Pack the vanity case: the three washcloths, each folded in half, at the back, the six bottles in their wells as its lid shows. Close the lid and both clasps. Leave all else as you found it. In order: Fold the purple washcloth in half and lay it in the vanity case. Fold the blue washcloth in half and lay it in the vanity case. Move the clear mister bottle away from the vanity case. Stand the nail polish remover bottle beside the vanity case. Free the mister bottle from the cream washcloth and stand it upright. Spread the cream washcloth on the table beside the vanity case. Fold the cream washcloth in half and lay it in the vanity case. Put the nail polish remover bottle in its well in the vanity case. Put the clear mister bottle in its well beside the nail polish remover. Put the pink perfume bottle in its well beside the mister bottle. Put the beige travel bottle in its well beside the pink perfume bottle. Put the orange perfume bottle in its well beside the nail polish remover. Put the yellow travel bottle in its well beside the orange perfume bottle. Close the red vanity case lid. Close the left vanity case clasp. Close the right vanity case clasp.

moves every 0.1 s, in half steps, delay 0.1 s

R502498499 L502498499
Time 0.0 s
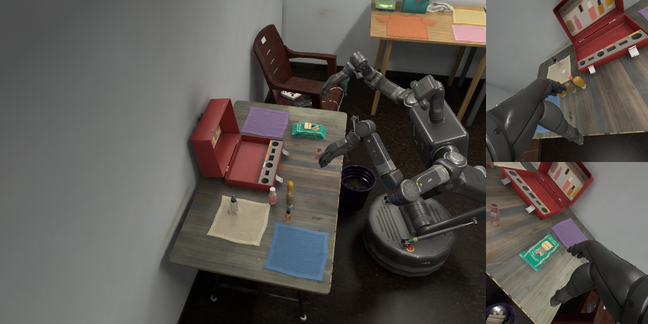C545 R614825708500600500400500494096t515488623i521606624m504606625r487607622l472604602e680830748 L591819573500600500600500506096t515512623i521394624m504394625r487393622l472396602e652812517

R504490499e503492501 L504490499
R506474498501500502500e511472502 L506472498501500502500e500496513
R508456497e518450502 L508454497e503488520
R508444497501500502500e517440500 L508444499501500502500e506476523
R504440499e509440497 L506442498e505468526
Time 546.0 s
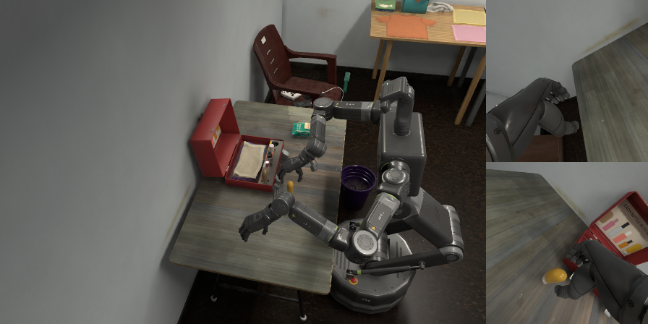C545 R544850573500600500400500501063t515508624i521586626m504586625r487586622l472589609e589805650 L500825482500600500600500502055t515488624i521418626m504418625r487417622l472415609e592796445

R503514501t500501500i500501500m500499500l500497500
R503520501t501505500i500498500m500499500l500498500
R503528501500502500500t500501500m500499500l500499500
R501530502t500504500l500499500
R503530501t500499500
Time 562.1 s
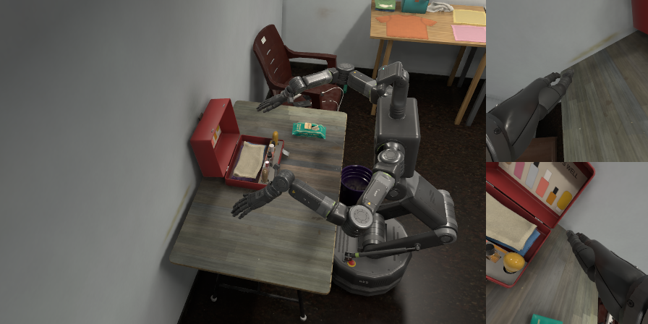C545 R532839685500600500403500524030t555604574i527643597m504654602r483645597l461621588e625798718 L503825509500600500600500502029t561400575i526360601m504352607r483360602l461380589e594796471

Rl499502497 L501496504t495498501
R501496502496500501500l500502498 L500496506502500499500t496499500r500498497l500501500
R496494501494502500500l500500499 L498494511506500500500l499497496
R492490503488504502500l500499501 L494494519512498498500
R488486502482506504500l500499501 L491492529518496496500t501500500r500499498
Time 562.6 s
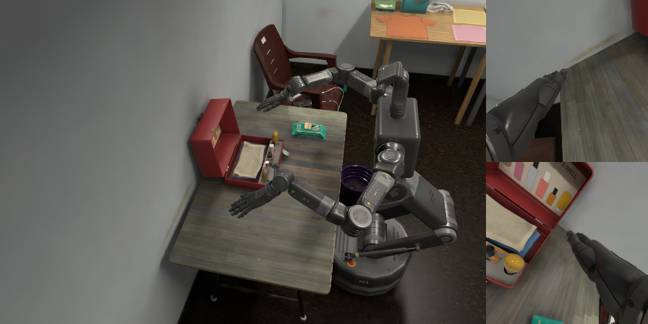C545 R531839685500600498403500525030t555604574i527643597m504654602r483645597l460624584e625798718 L502825510501600502600499502030t555396575i527356597m504347602r482356599l461381590e593796472

R486484503478506503500 L488490540522496497500
R482482502474508505500 L487488547526496495500
R479480501470508506500 L484488550528496495500
R479478501470508506500 L483488548528496496500r500497497
R480478503470508506500 L484488550530496496500
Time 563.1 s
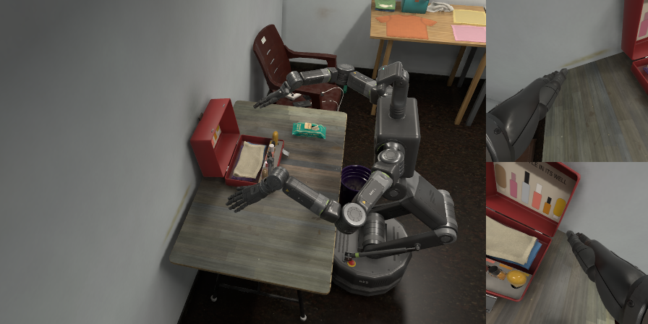C545 R526834684495597474405503531030t555604574i527643597m504654602r483645597l460623585e625799717 L498822522505597525600494505030t556396575i527356597m504347602r483357601l461380589e587798477

R480478503470508506500 L484488550530494496500r500497496
R479480501470510506500 L482488551530494496500r500498497
R479480501470510506500 L484488550530496494500r500500499
R479480501468508507500 L484490550530496494500r500501501
R479480501468508507500 L482490551530494496500
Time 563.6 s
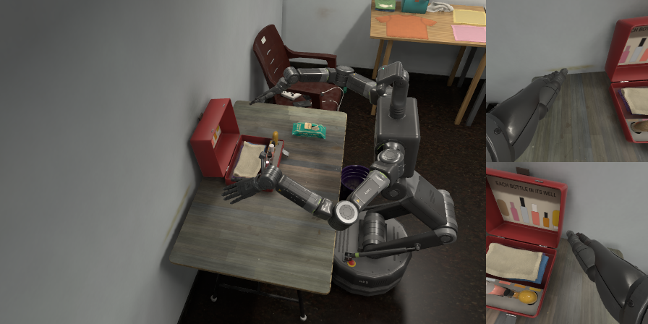C545 R520829684488587453407507537030t555604574i527643597m504654602r483645597l460623585e624801717 L493820535507587549599488507030t556396575i527356597m504347602r483354596l461380588e582800482

R481480500470508504500 L484490550530494496500
R481480500470508504500e492504494 L484488550528496496500
R480480498470510506500 L484488552530496496500e483508523
R479480501470510506500 L484492552530496494500
R480482498470508506500 L484492550530494494500
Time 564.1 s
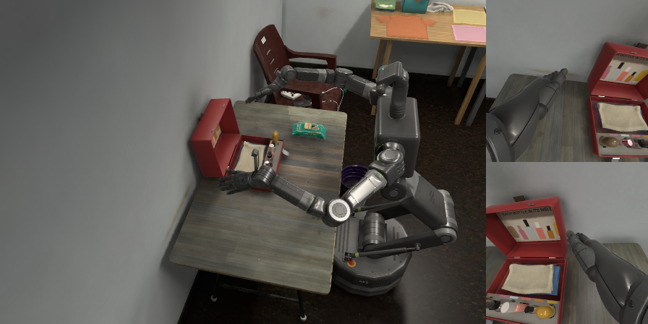C545 R514824683480570431410514541030t555604574i527643597m504654602r483645597l460623585e623804715 L488817550509570571598481507030t556396575i527356597m504347602r483355598l461380588e578803487

R480482498470508506500 L484492552530494494500
R480482498470510506500 L484490550530494496500
R480480498470510504500 L484490552530496496500
R480482498470508504500 L484490552530496496500
R478482499470508506500 L484490552528494496500
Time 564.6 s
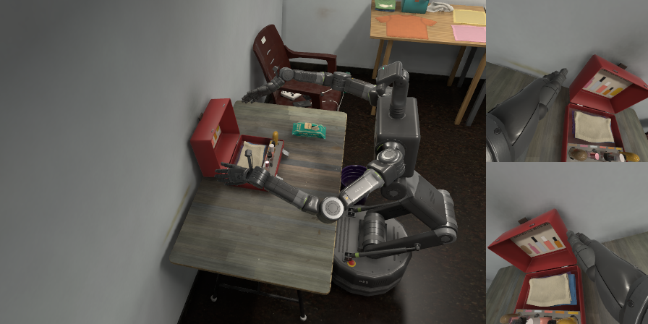C545 R507818682471547417412522543030t555604574i527643597m504654602r483645597l460623585e621808713 L483814564508547588597474505030t556396575i527356597m504347602r483355598l461380588e574808495

R478482499470508506500 L484492552530494494500
R480482498470510506500 L484492552530494494500
R480482496470510506500 L484492552530496494500
R479484495470508506500 L482490553528496496500
R471482489474506505500 L479492556527496497500
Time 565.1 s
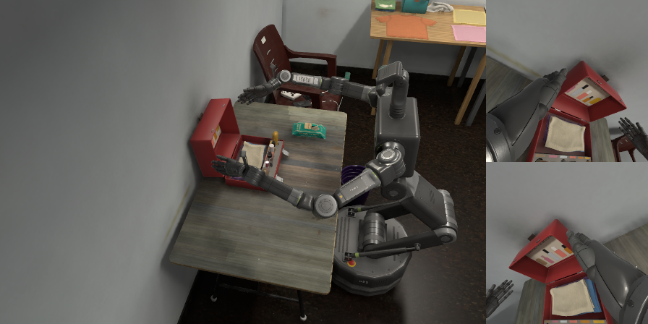C545 R500813681461519410415530543030t555604574i527643597m504654602r483645597l460623585e617813708 L477811580506519598595468501030t556396575i527356597m504347602r483355598l461380588e569815507

R462486483480506503500 L475494557520496497500
R453486474 L469492557
R448490472496502501500 L466490554502498499500
R452490472 L470492548
R462494477 L479496537
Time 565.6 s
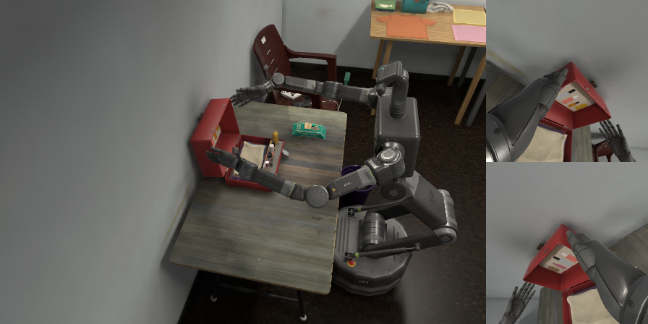C545 R489809677458507409415534541030t555604574i527643597m504654602r483645597l460623585e608813700 L470809594504507600594467499030t556396575i527356597m504347602r483355598l461380588e564815520

R478494484 L487494524
R489494491 L494494513
R497496497 L500496506
R501496497
hold
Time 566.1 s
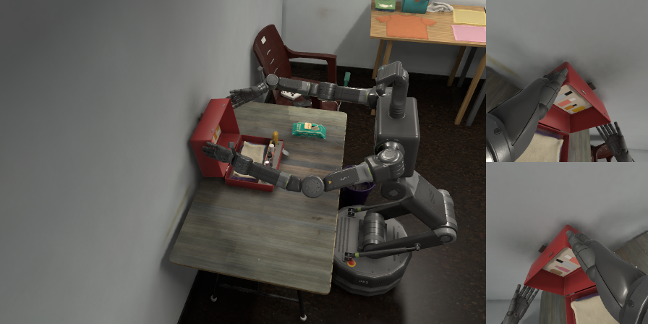C545 R483809673458507409415534541030t555604574i527643597m504654602r483645597l460623585e601809693 L466809600504508600594467499030t556396575i527356597m504347602r483355598l461380588e562811528

hold
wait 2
L503498497
R506496498
L503496497
R504498499
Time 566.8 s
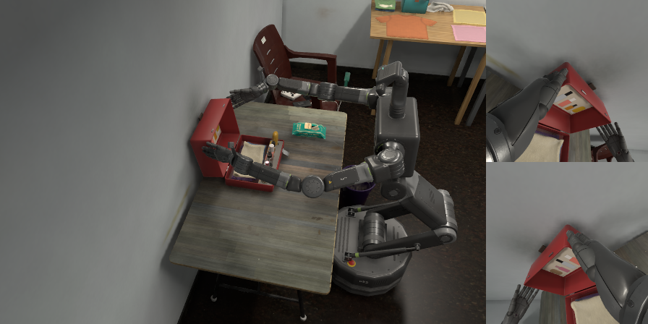C545 R483809673458507409415534542030t555604574i527643597m504654602r483645597l460623585e602810693 L465809600504508600594467499030t556396575i527356597m504347602r483355598l461380588e562811528

hold
hold
R503496497 L503498501
R502496493 L504498505
R501498491 L506496506
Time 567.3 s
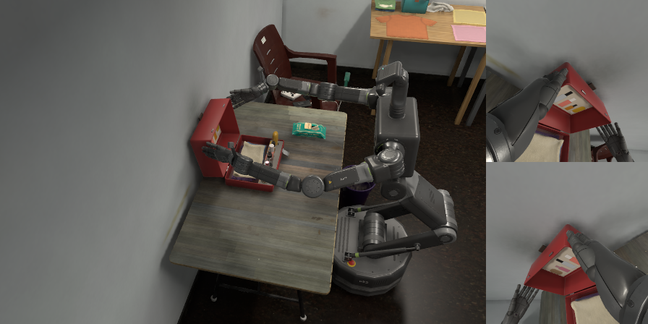C545 R483809673458507409415534542030t555604574i527643597m504654602r483645597l460623585e602810693 L465809600504508600594467499030t556396575i527356597m504347602r483355598l461380588e562811528

R501498491 L506498506
R501498491 L504498505
R501496491 L505498507
R502496493 L505496507
R503496490 L506496506
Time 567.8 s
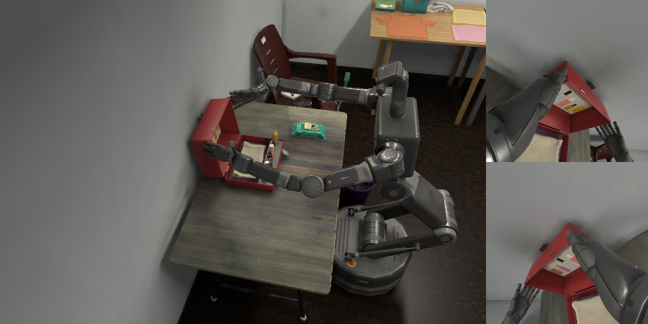C545 R482809671458507410416534542030t555604574i527643597m504654602r483645597l460623585e601810693 L466809602504508600594467499030t556396575i527356597m504346602r483355598l461380588e562811529

R503498490 L506496506
R501498491 L505498507m501501501
R501498491 L505498507i500503503m501502502
Rm501498502 Lm501502503
Rm501497502r500499501 Li500502501m501503503
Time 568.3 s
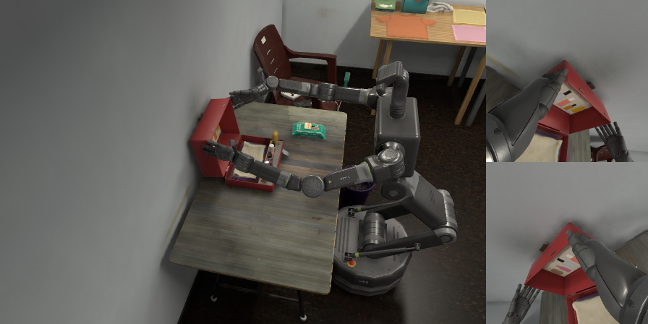C545 R482809670457507410416534543031t555604574i527644596m504656600r483645597l460623585e601810693 L466809603502508600594467500031t556396575i527357597m504345600r483355597l461380588e562812529

R501498491 L506496506i500499498m501503503
Rm501497503 Li500499499m501503503
Rr499499501 Li499500500
Ri500499501m501497504 Li500501501
R504496492
Rm501498503r500499502 Lm501504505
Rm501497504 L506496506i500501502r499501501
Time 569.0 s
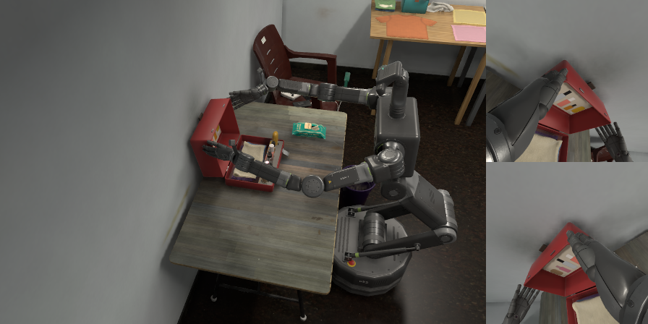C545 R482809670457507410416533543031t555604574i527644596m504655600r482645597l460623585e601810693 L466809603502508600594467501031t556396575i527356596m504345600r483355597l461379588e562812529

R503496490 Lm501504506
R502496489m501495505 L507496508m501505506
Rm501495506 Li500501500m501504505r500501501
R504496488i500498502 L509496507i500501501
R506494487 L511496507
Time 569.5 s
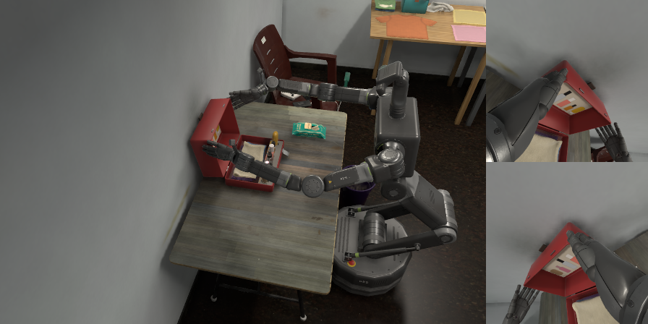C545 R482809670456508410417534544031t555604574i527644596m504655600r482645597l460623585e601810693 L466809603502508600594467501031t556396575i527356596m504345600r482355597l460379588e562812529

R510492486m501494507 L515494506
R514490485r499498501 L518492504
R520488485 L523488505
R524486483m500493508r499499501 L527486503i500502502r500502502
R526486483499494498500r500498502 L528486503501504497500m501505506
